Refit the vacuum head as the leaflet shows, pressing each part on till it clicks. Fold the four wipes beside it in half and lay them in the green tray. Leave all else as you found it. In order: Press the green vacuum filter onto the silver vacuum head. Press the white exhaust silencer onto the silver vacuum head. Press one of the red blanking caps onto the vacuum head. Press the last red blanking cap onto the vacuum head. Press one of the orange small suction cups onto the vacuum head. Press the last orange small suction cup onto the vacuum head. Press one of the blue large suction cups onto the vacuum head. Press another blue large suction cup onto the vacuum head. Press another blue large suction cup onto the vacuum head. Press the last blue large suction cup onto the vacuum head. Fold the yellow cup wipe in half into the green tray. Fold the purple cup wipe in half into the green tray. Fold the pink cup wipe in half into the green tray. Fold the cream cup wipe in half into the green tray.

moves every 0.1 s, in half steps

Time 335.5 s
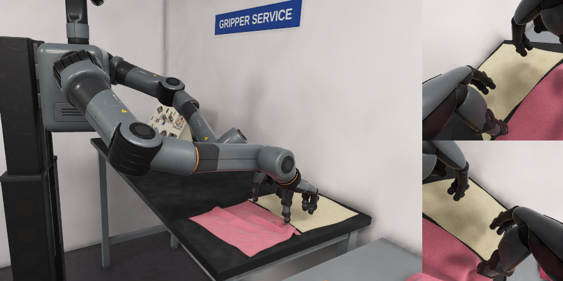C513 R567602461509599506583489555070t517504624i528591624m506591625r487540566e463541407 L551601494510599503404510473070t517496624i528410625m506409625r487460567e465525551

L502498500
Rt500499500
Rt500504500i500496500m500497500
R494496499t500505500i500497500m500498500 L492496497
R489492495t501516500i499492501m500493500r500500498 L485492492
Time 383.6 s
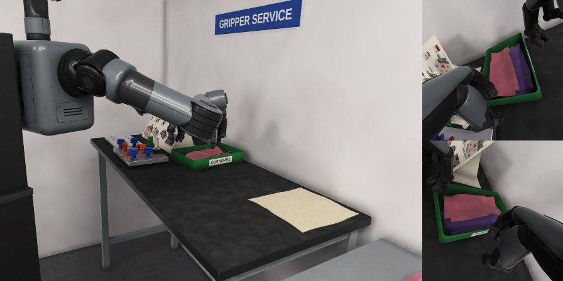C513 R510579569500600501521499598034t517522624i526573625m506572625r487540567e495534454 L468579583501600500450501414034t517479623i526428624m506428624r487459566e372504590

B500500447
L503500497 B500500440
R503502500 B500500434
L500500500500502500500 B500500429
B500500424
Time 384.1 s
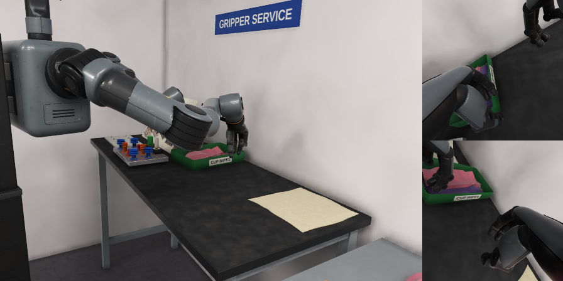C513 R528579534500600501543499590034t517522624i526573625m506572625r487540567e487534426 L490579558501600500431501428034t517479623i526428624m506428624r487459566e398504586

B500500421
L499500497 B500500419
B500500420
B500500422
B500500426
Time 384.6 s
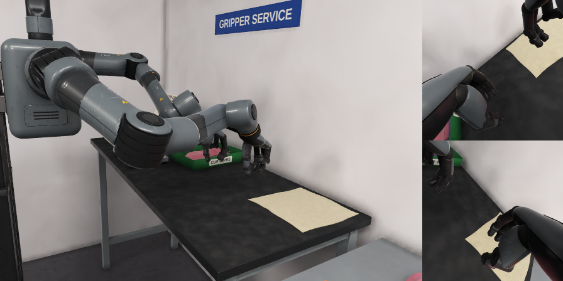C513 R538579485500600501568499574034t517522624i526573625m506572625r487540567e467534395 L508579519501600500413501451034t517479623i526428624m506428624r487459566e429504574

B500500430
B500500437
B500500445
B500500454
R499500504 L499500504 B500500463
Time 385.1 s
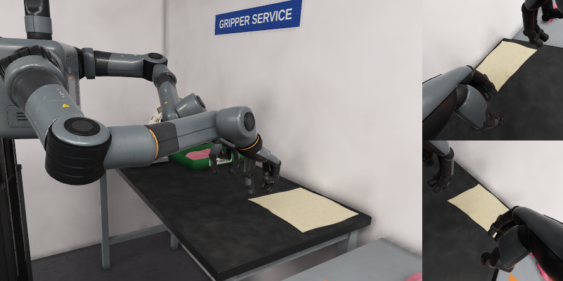C513 R535579447501600501583499556034t517522624i526573625m506572625r487540567e446534375 L514579487501600500404501472034t517479623i526428624m506428624r487459566e449504558

B500500474
L500500504 B500500485
R500498504 L500498506500498500500 B502500495
B511500500
R502500504 L502500502 B526500501
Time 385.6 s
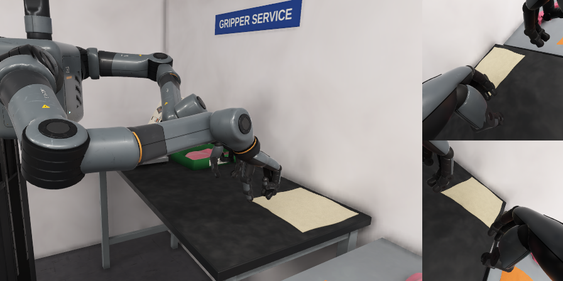C513 R534578439501600501585498552034t517522624i526573625m506572625r487540567e442534372 L515579480501600500403501477034t517479623i526428624m506428624r487459566e455504554

B539500500
B547500500
B548500500
B543500500
B532500500
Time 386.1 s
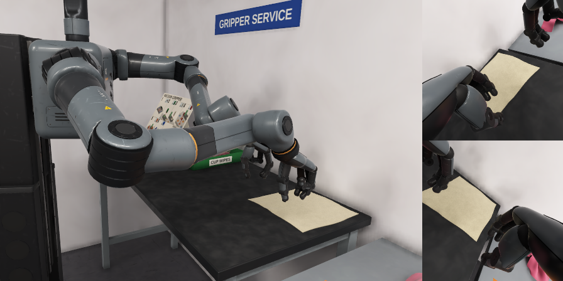C513 R559580444500600501585499552034t517522624i526573625m506572625r487540567e465534376 L540580485500600500403500477034t517479623i526428624m506428624r487459566e478504559

B516500500
hold
hold
hold
hold
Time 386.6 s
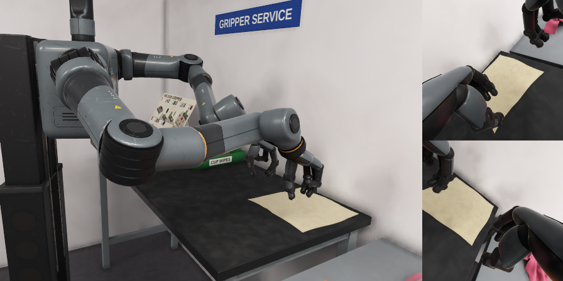C513 R561579444501600501585499552034t517522624i526573625m506572625r487540567e469534377 L542579485501600500403501477034t517479623i526428624m506428624r487459566e482504559

L506504502500500500500
hold
hold
hold
hold
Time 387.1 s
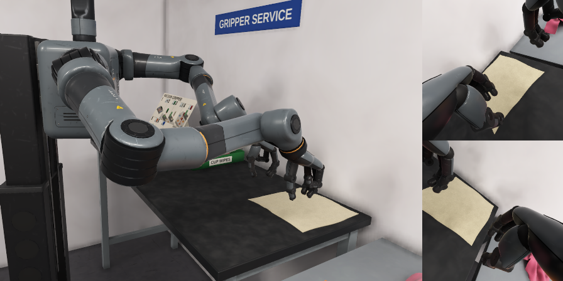C513 R562579444501600501585499552034t517522624i526573625m506572625r487540567e469534377 L543579485501600500403501477034t517479623i526428624m506428624r487459566e482504559

R508504506t500498500i500501500m500501500 L508504506t500502500i500498500m500498500
R517510515t500493500i501506500m500507500 L515510515t500508500i501492500m500493500
R528516528500498500500t500488500i501512500m500513500 L524516527500498500500t500513500i501487500m500487500
R538520538500496500500t500487500i501513500m500513500 L534522538500496500500t500515500i501486500m500486500
R545524547500496500500 L542524544500496500500m500490500
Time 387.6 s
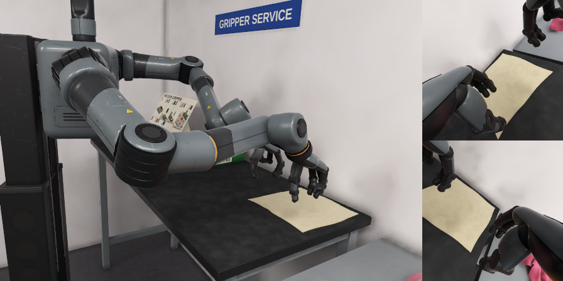C513 R567582449500600501585499553055t517511624i527583625m506583625r487540567e474537383 L548582490501600500403501475058t517490623i527416624m506416625r487459566e481506561

R547526547500496500500 L544526545500496500500
R547526547500496498500 L544526545500496498500e498510504
R547526547 L542528544
R545526547500498498500 L542526544500496498500
R545526547500496500500 L542526544
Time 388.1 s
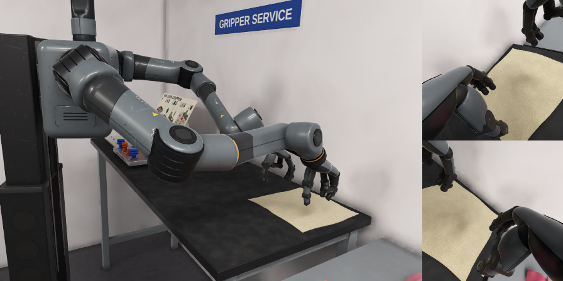C513 R581590462500600501583499556063t517507624i527587625m506587625r487540567e485540399 L560590502501600501404502472068t517496623i527412624m506411624r487459566e481510562

R548528545 L542528544500496500500
R546532543500498498500 L540534542
R540538536 L536536536
R532542530 L530540530e501522484
R523540519500500498500 L523536521
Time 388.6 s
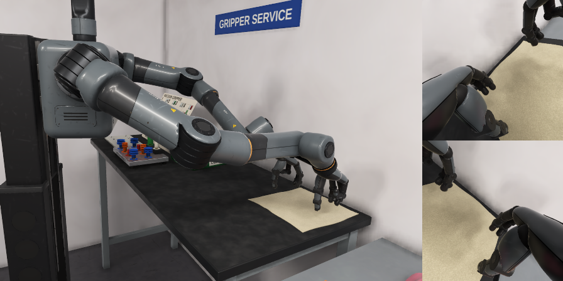C513 R592599473500600501582500558063t517507624i527587625m506587625r487540567e493540418 L570599513501600501405501470068t517496623i527412624m506411624r487459566e481516559

R515534511 L513532511
R508528504 L506528506500498498500
R502522502 L500522500
R498520500 L498518500
R498516498 L498514500
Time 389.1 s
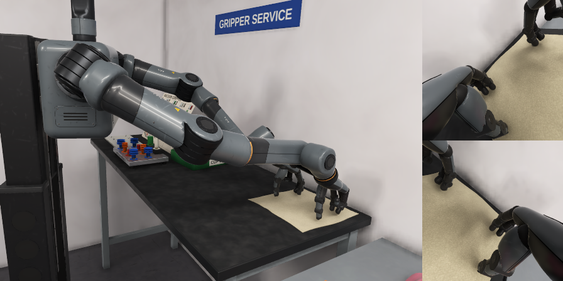C513 R594607474501600501581499558063t517507624i527587625m506587625r487540567e494540425 L572606514502600501405502470068t517496623i527412624m506411624r487459566e480521556

R500512500 L500510500
R500508500 L502506500
R500504500 L500504500
R500506500 L500506500
hold
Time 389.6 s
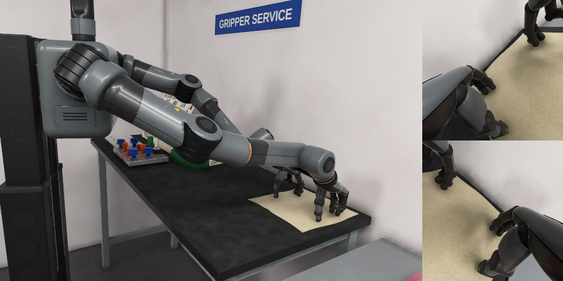C513 R594608474501600501581499558064t517506623i527587625m506587625r487540567e494540426 L572607514502600501405502470068t517496623i527412624m506411624r487459566e480522555

hold
Lt500499501
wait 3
Rt500504500i500497500m500497500 L500508500t501498500i500504500m500503500
Rt500506500i500495500m500495500 Lt500496500i499506501m500505500
R500508500 Li499506501m500505500
Ri500495500m500495500 Li499506500m500505500
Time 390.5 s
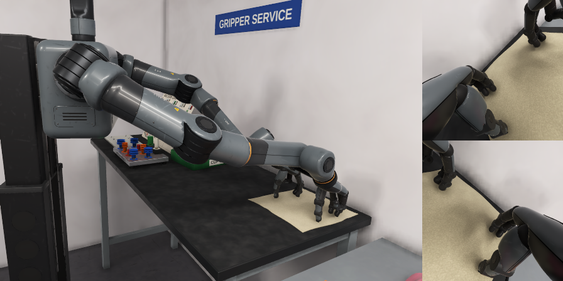C513 R594608474501600500581499558059t516507623i527583625m506583625r487540567e494540427 L572607514502600500405502470063t516495624i527417625m506415625r487459566e480522555

Ri500495500m500495500 Lt501496500m500505500
Rt501506500i500495500m500495500 Lt501496500i500505500m500505500
Rt501501500i500495500m500495500 Lt501495500i500505500m500505500
Ri500495500m500495500 Li500505500m500505500
Ri500495500m500495500 Lt501494500i500505500m500505500
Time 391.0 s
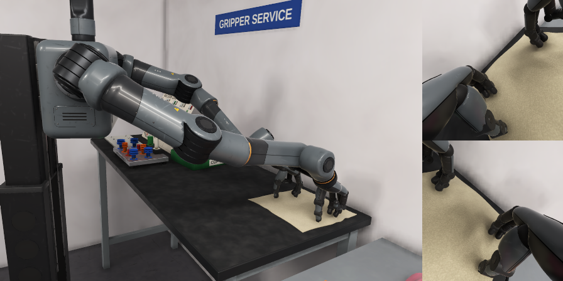C513 R594608474501600500581499558053t516507623i526576625m506578625r487540567e494540427 L572607514502600500405502470056t516495623i526424625m506419625r487459566e480522555

Ri500495500m500494500 Lt501499500i500505500m500505500
Ri500495500 L500508502i500505500m500505500
Ri500495500m500494499 Li500505500m500506500
R500508498i500495500m500499499 Li500505500
Ri500495500 Li500505500m500501499
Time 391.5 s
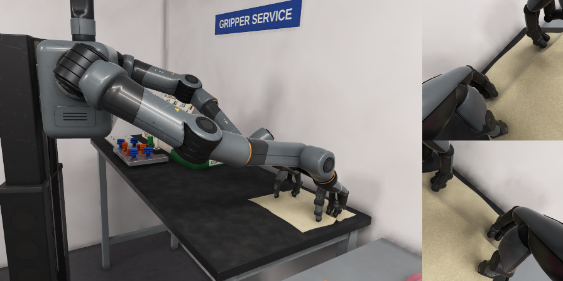C513 R594608474501600501581499558048t516506623i525568625m506574625r487540567e494540427 L573607514502600501405502470052t516495623i525432625m506422625r487459566e480522555

Ri500495500 Li500505500
Ri499495500 Li499505500
Ri499494500 Li499506499
Ri499494499 Li499507499
Ri499493499 Lt501491500i500505499m500502500
